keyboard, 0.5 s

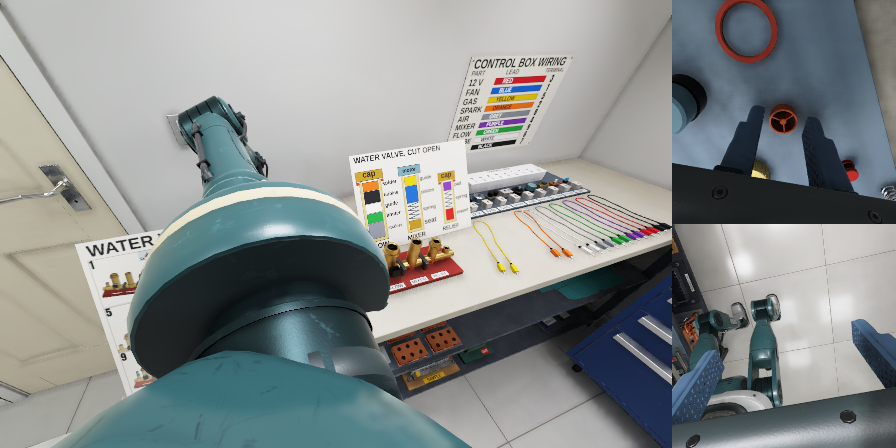R 355 166 -259, 0 100 0, 33 0 -95, 110. L -245 497 652, 2 100 -1, 37 0 93, 34. Base. Head 71 38. Camera 533, 0 62 79, 100 0 0

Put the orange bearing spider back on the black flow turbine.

L> a1 f5
